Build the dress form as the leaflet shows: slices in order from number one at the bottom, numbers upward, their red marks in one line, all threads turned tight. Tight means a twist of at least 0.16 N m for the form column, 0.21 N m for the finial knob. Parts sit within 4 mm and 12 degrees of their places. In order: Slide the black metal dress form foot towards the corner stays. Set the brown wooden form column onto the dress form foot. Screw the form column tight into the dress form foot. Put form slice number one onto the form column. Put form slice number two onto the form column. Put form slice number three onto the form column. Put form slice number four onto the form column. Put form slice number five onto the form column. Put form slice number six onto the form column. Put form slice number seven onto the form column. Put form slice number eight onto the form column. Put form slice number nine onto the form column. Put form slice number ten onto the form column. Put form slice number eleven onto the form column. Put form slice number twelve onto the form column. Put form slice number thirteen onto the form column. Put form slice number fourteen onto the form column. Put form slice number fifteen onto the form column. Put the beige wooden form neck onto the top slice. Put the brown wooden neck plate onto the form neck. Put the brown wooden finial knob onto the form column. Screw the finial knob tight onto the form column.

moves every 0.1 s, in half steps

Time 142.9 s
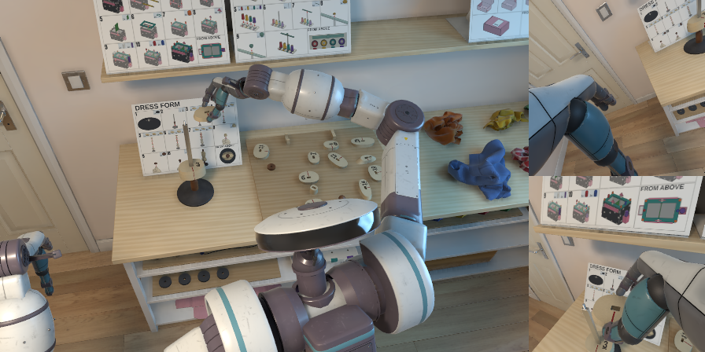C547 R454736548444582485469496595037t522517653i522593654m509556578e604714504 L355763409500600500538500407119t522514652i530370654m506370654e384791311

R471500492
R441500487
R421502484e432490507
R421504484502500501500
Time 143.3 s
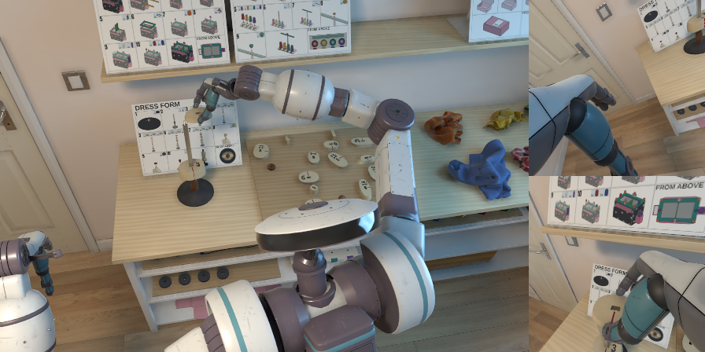C547 R445736546444582485468496595037t522517653i522593654m509556578e596714505 L355763409500600500538500407119t522514652i530370654m506370654e384791311

R437504487
R459510490
R480514497
R491522497
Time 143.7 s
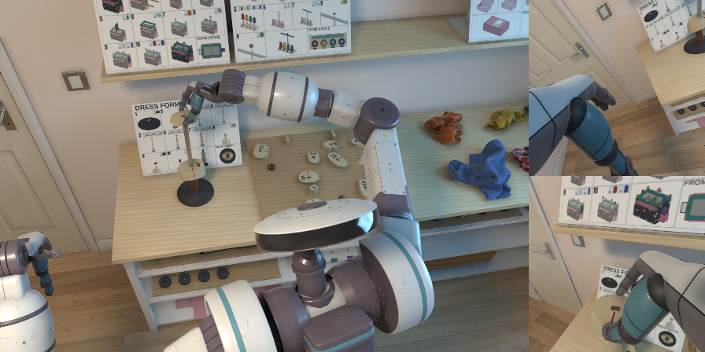C547 R435737544444582486468495595037t522517653i522593654m509556578e587714506 L355763409500600500538500407119t522514652i530370654m506370654e384791310

R498526499
R500528500e504508501
R500528500e504508501
R501530498e506512502
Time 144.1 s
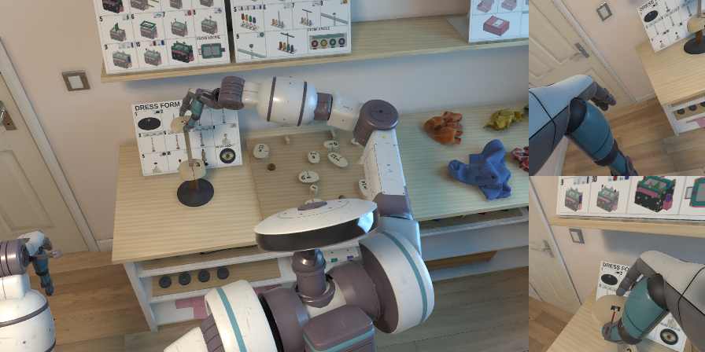C547 R434744543444582486469495595037t522517653i522593654m509556578e587716506 L355763409500600500538500407119t522514652i530370654m506370654e384791311

R500548500e503522503
R500576500e503534505
R498602499e506552506
R498608499e504554506
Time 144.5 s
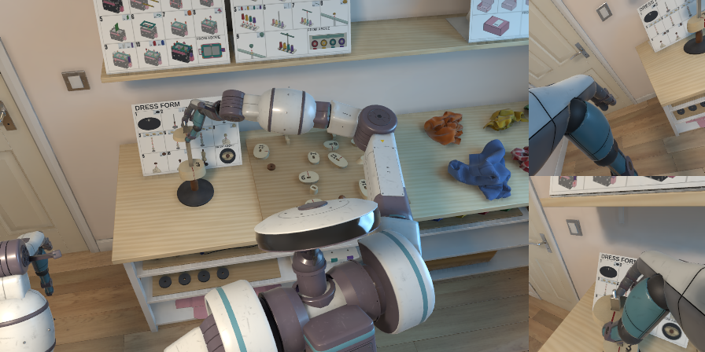C547 R434758543444582486469495595037t522517653i522593654m509556578e588723507 L355763409500600500538500407119t522514652i530370654m506370654e385791311

R501616498e503560505
R499610497e503560503
R501614498e499562502
R501610498e497558501
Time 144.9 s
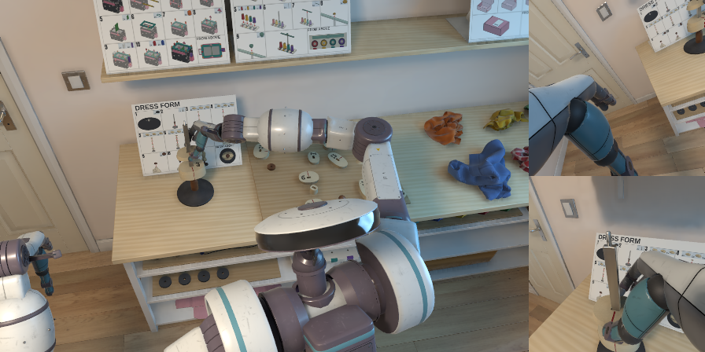C547 R434782544444582486469495595037t522517653i522593654m509556578e588736508 L355763409500600500538500407119t522514652i530370654m506370654e385791311

R499584497e498544499
R499554497
R499520497
hold
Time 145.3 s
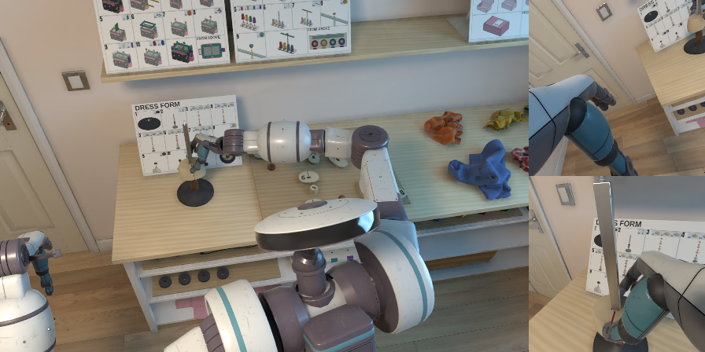C547 R434794544444581486469495595037t522518653i522593654m509556578e588742508 L355763409500600500538500407119t522514652i530370654m506370654e385791311

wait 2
R498506499t501512499i501487498
Rt500504500i500496500
Rt500499500i500501500
R502500501
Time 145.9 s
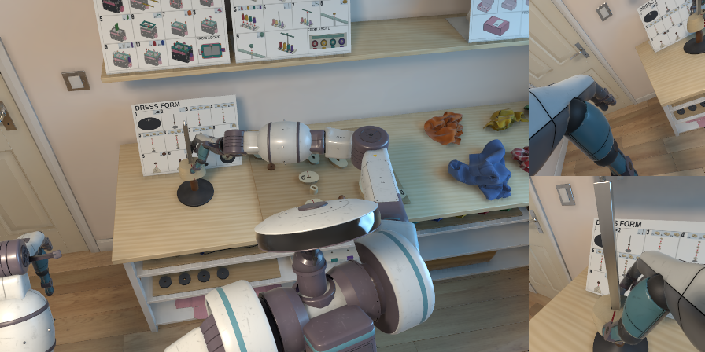C547 R434794543444581486469495595039t522517653i521596655m509556578e588743508 L355763409500600500538500407119t522514652i530370654m506370654e385791311

R521478507t500499500
R547456518501500498500t500499500i500499500
R580452527502500494500t500497500i500502500e567460495
R605468527501500492500t499494500i500508500m500499506e581460491
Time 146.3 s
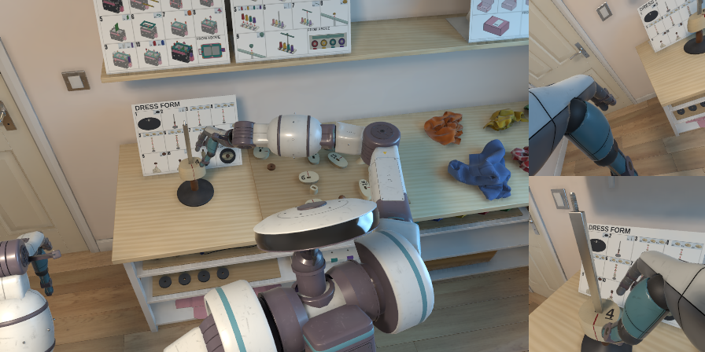C547 R443788546445583487469495595040t523515653i522596655m509556578e596738507 L355763409500600500538500407119t522514652i530370654m506370654e385791311

R618488514501500490500t499492500i500511500m500498509e598470485
R623510499503500486500t499495500m500499510e597482480
R624524483501500484500m500500507e597488476
R623530474501500484500m500500505e596492471
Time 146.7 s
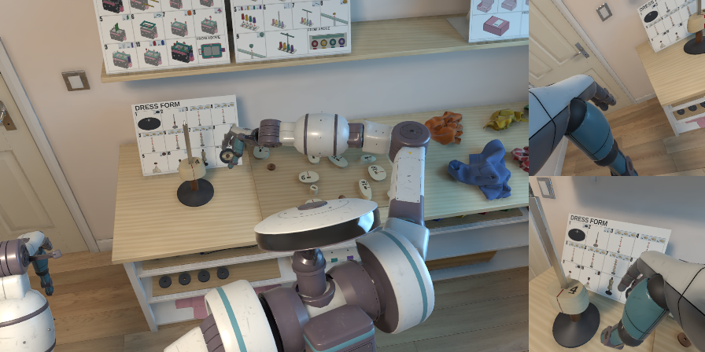C547 R472790546454588489469496595051t521509653i521606655m509554590e616734503 L355763409500600500538500407119t522514652i530370654m506370654e385791311

R622534469502500482500e593492468
R622534469503500480500m500500502e592492464
R623536467501500477500e587494462
R622534469501500479500e586496457
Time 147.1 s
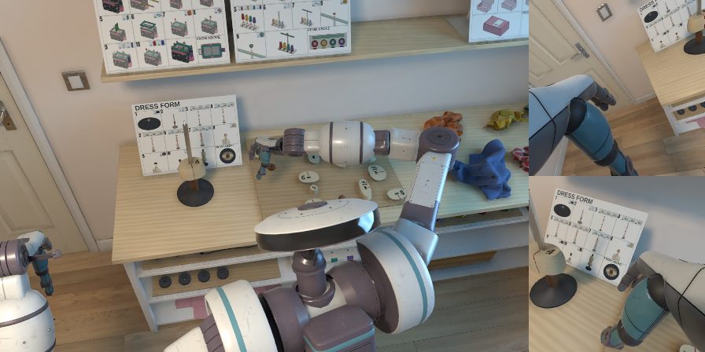C547 R495796541464593491469497595052t521509653i521606655m509554592e636733495 L355763409500600500538500407119t522514652i530370654m506370654e385791311

R621536467501500479500e583498454
R622534469501500479500e582498450
R622534469501500479500e579504446
R622536469501500479500e576506443
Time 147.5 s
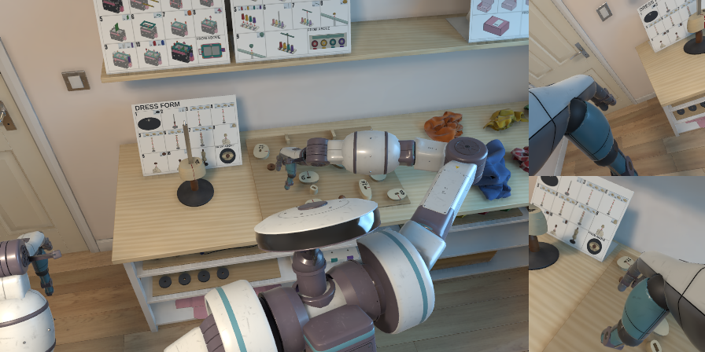C547 R524804533479597493469500595052t521509653i521606655m509554593e654733485 L355763409500600500538500407119t522514652i530370654m506370654e385791311

R622536469500502481500e578506438
R622536469501502484500e578506431
R623540467501500484500
R615538471501500485500
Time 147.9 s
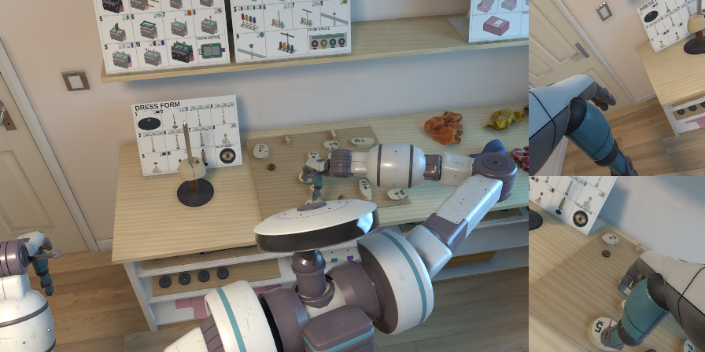C547 R547811528488599495470501595052t521509653i521606655m509554593e670736470 L355763409500600500538500407119t522514652i530370654m506370654e384792311

R584554477
R546564488499500496500
R518546496
hold
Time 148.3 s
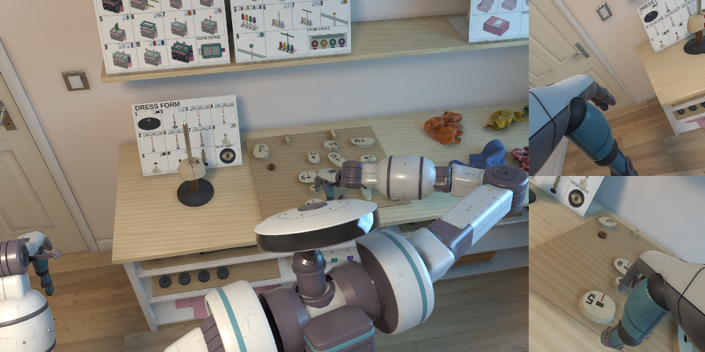C547 R559822525492600495470503595052t521508653i521606655m509554593e677739462 L355763409500600500538500407119t522514652i530370654m506370654e384791311

hold
hold
hold
hold
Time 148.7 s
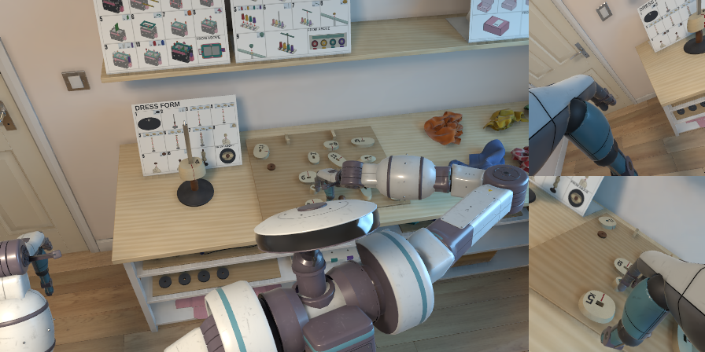C547 R560822524492600495470503596052t521508653i521606655m509554593e677739462 L355763409500600500538500407119t522514652i530370654m506370654e384791311

hold
R501500503
hold
hold
hold
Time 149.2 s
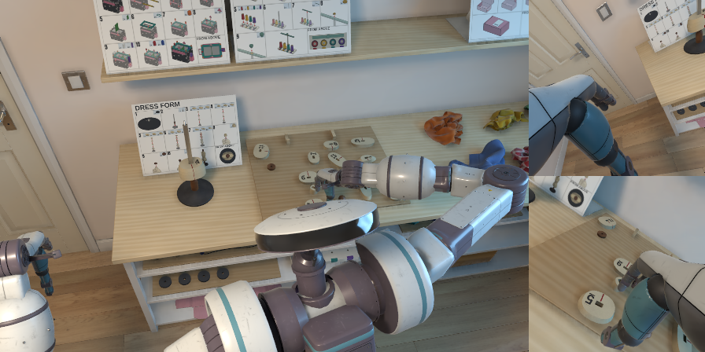C547 R560822525493600495470503595052t521508653i521606655m509554593e677739462 L355763409500600500538500407119t522514652i530370654m506370654e384791311

R482518498t500503500i500496500
R466534499t500505500i500495500
R465542499i500495500e468500538
R475536500501498498500t500504500i500495500e476502528
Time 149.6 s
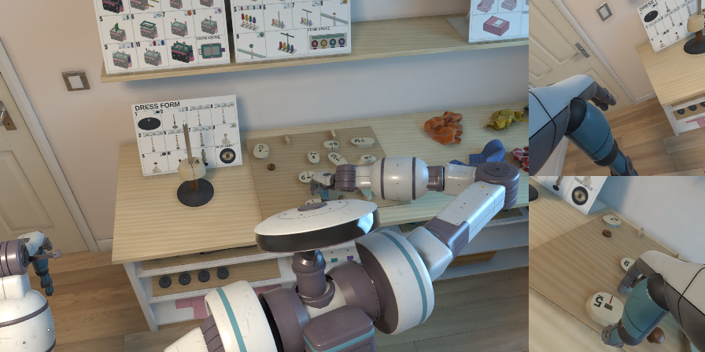C547 R555828525493600494470503595045t521512653i522602655m509554593e673740467 L355763409500600500538500407119t522514652i530370654m506370654e384791311

R487524500t500504500i500495500
R496516499t500504500i500495500
Rt500504500i500495500
Rt500504500i500495500
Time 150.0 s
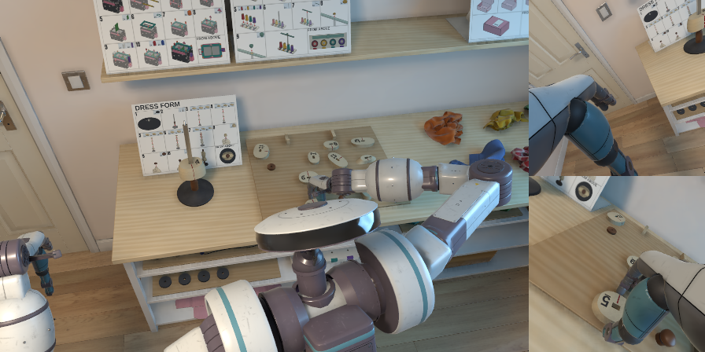C547 R553831525493600495470503595038t521517653i522596655m509554593e671741469 L355763409500600500538500407119t522514652i530370654m506370654e385791311

Rt500504500i500495500
Rt500504500i501495500
Rt500504500i501495500
Rt500503500i500497500
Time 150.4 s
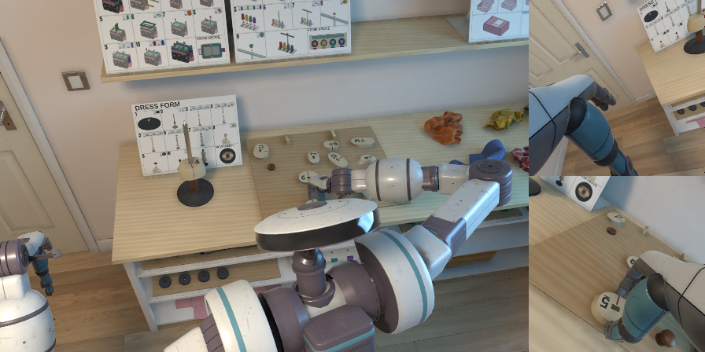C547 R553831525493600495470503595033t521520653i522591655m509554593e671741469 L355763409500600500538500407119t522514652i530370654m506370654e385791311

Rt501509499i501491499m500500497
Rt501515498i501485497m500499496
Rt501516498i502484497m500500496
Rt501519497i502483496m500500496
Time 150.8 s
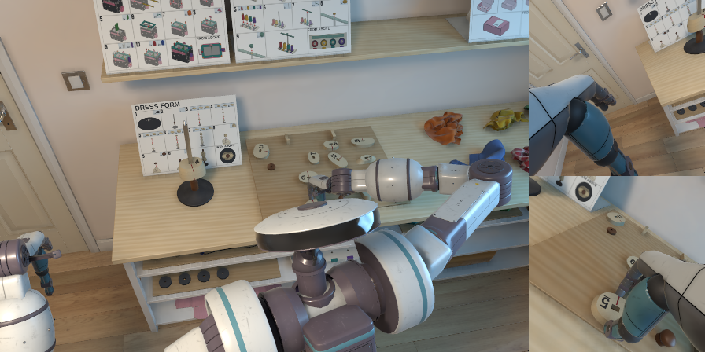C547 R553831525493600495470503595031t521521653i522590655m509554588e671741469 L355763409500600500538500407119t522514652i530370654m506370654e385791311

Rm500500496
Rm500500496
R500498500m500500496
hold
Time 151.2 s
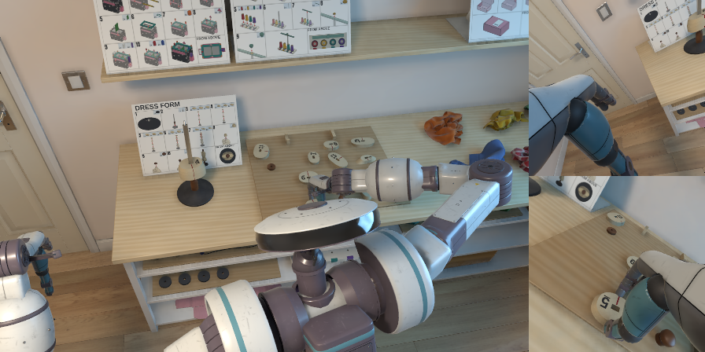C547 R553831525493600495470503595030t521521653i522590654m509554583e671741469 L355763409500600500538500407119t522514652i530370654m506370654e385791311

R500496500m500500496
R500492500
R500490500
R500486500m500502498
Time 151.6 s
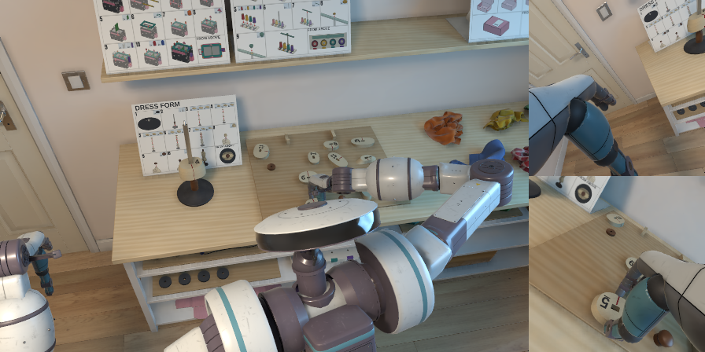C547 R553829525493600495470503595030t521521653i522590654m509554580e671740469 L355763409500600500538500407119t522514652i530370654m506370654e385791311

R500482500
R500486500
hold
hold
hold
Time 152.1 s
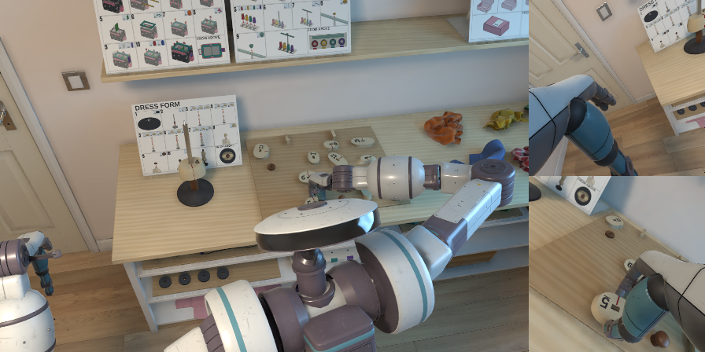C547 R553827525493600495470503595031t521521653i522590654m509556579e672740469 L355763409500600500538500407119t522514652i530370654m506370654e385791311

R503470505500484500500
R507444511500468500500
R518452523497456501500e523474474
R526480534497450501500e515480482
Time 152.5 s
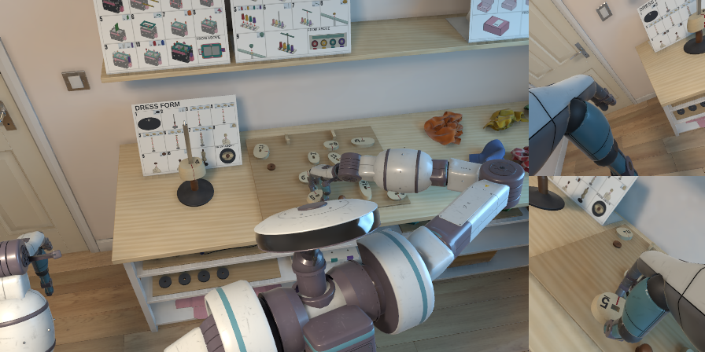C547 R555819527495600493448504585031t521521653i522590654m509556578e675737465 L355763409500600500538500407119t522514652i530370654m506370654e384791311

R531494544499448502500e511488487
R531498544500448500500
R528500541500450500500
R527498539499450502500
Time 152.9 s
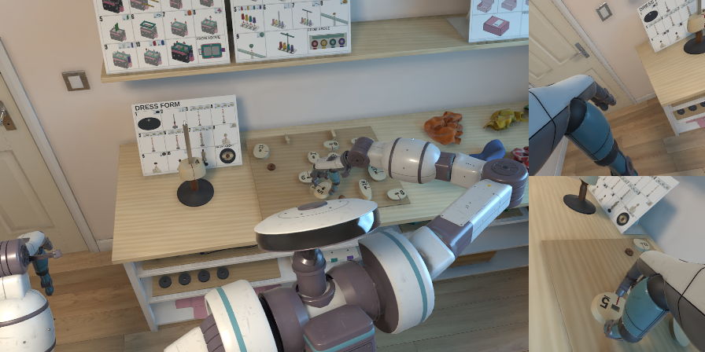C547 R561819536498600492420503560031t521521653i522590654m509556578e676735464 L355763409500600500538500407119t522514652i530370654m506370654e384791311

R527500539497448501500
R527500539498448499500
R528502541500446500500e473522529
R533508545500438500500
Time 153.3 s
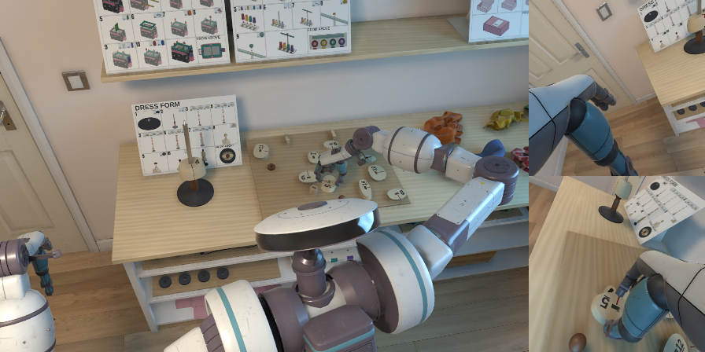C547 R567819544501600492403503525031t521521653i522590654m509556578e672737468 L355763409500600500538500407119t522514652i530370654m506370654e385791311

R535518546498436499500
R521536532498444499500
R508552513498456499500
R502556501499476497500
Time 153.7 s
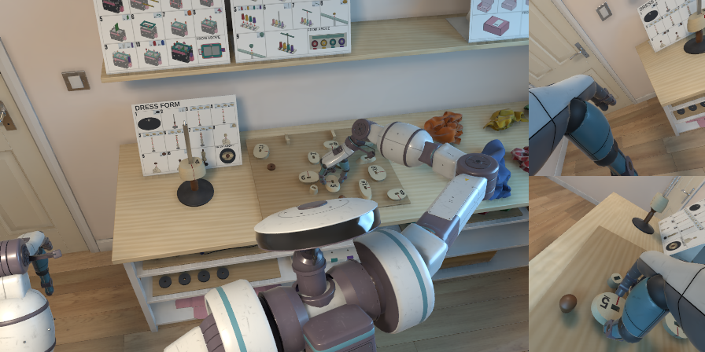C547 R571827550503600492401502488031t521521653i522590654m509556578e663742477 L355763409500600500538500407119t522514652i530370654m506370654e385791310

R500542500501492498500
R500522500
hold
hold
hold
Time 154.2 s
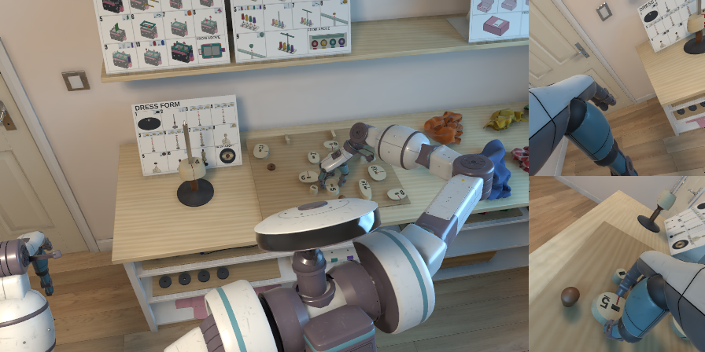C547 R571831550504600492401503487031t521522653i522590654m509556578e661745478 L355763409500600500538500407119t522514652i530370654m506370654e385791310

Rt502513498i502488498
R502502501t500504500i500497500
Rt500499500i500501500
R500496500
R499476504t500499500e503486499
R499452508t500499500i500501500e502476501
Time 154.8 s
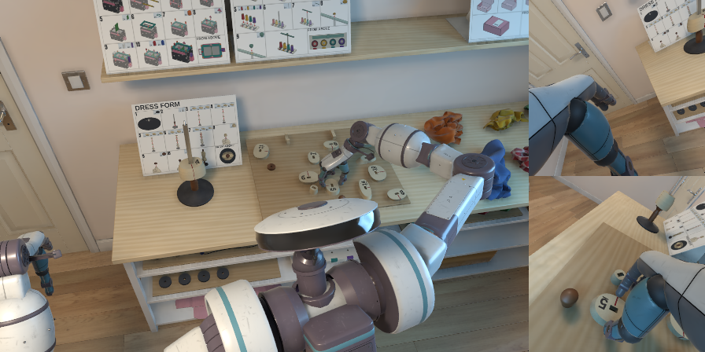C547 R571828551504600492401503487034t521520653i522591654m509556578e662744478 L355763409500600500538500407119t522514652i530370654m506370654e385791311

R497436520t500497500i500504500m500500501
R494436530t500494500i499508500m500499507
R496458524t500493500i499509500m500498509
Rt500496500i500507500m500498509
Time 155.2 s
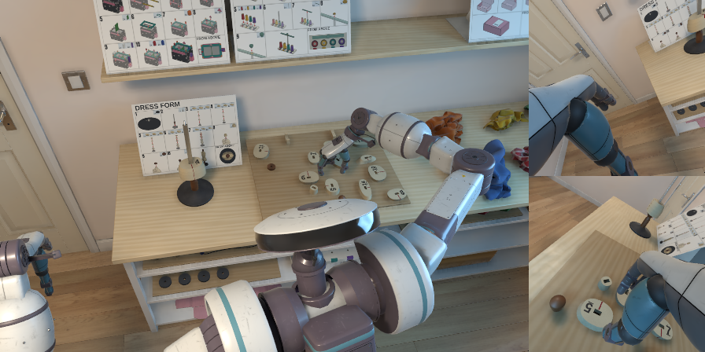C547 R571817555504600492401503487043t521514653i521600655m509554586e660740480 L355763409500600500538500407119t522514652i530370654m506370654e384791311

Rm500500507
Rm500500505
hold
R498500499e497486503
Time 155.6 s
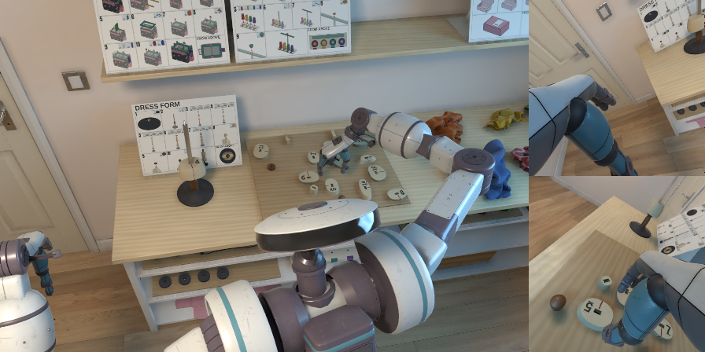C547 R571817555504600492401503487045t521513653i522602655m509554592e660740480 L355763409500600500538500407119t522514652i530370654m506370654e384791311

Re494472506
Re494466504
Re491468508
Re492466506
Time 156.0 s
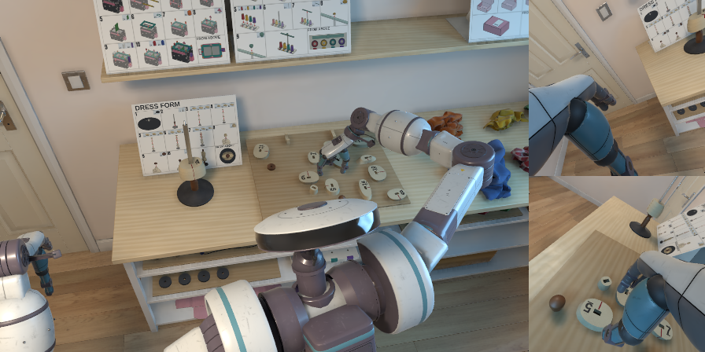C547 R571817555504600492401503487045t521513653i522602655m509554592e659734481 L355763409500600500538500407119t522514652i530370654m506370654e384791311

Re489462507
Re489462507
Re487464506 Le499500502
Re485464506
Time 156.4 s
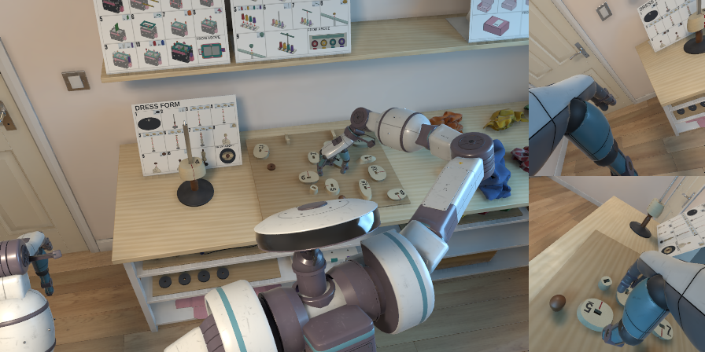C547 R571817555504600492401503487045t521513653i522602655m509554592e656726482 L355763409500600500538500407119t522514652i530370654m506370654e385791311

Re485462506
Re484460505
Re484464505
hold
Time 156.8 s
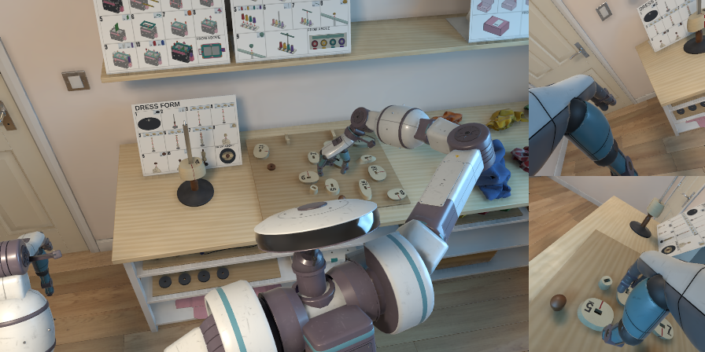C547 R571817555504600492401503487045t521513653i522602655m509554592e653719483 L355763409500600500538500407119t522514652i530370654m506370654e384791311

hold
hold
hold
hold
hold
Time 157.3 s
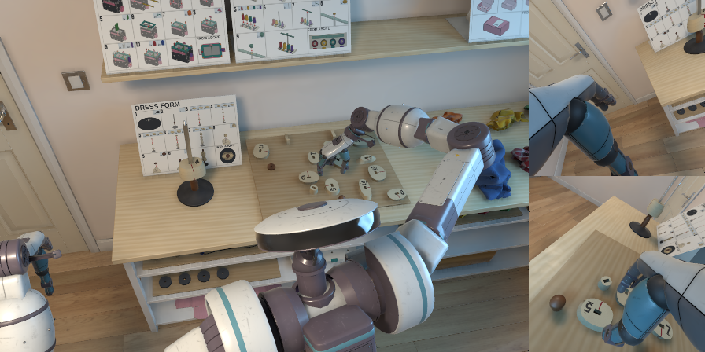C547 R571817555504600492401503487045t521513653i522602655m509554592e653718483 L355763409500600500538500407119t522514652i530370654m506370654e384791311

Re505508497
Re512524496
Re516538495
Re516540495
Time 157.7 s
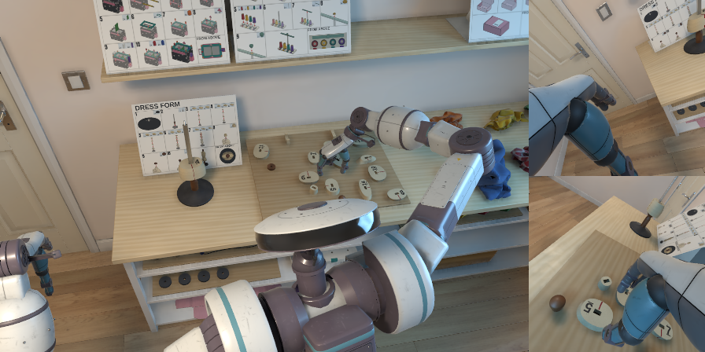C547 R571817555504600492401503487045t521513653i522602655m509554592e655722483 L355763409500600500538500407119t522514652i530370654m506370654e385791311

Re515538494 Le500500500
Re513536494 Le499500502
Re510536495
Re510536495
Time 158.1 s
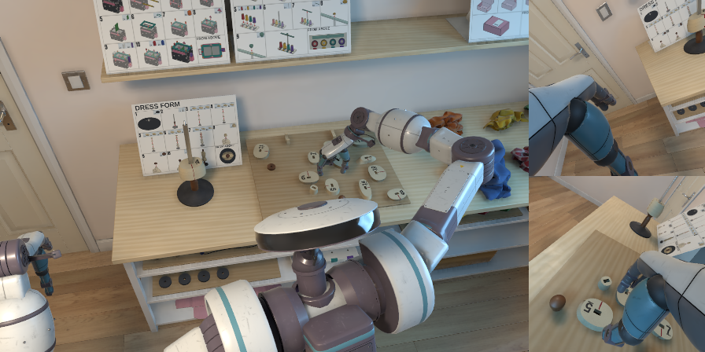C547 R571817555504600492401503487045t521513653i522602655m509554592e658730481 L355763409500600500538500407119t522514652i530370654m506370654e385791311

Re508532496
Re508538496
Re508536494
Re506534496 Le500496494
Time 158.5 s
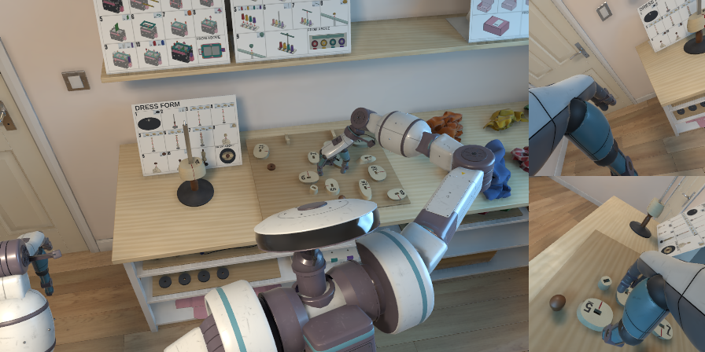C547 R571817555504600492401503487045t521513653i522602655m509554592e659737480 L355763409500600500538500407119t522514652i530370654m506370654e384791311

hold
hold
hold
hold
Re497488503
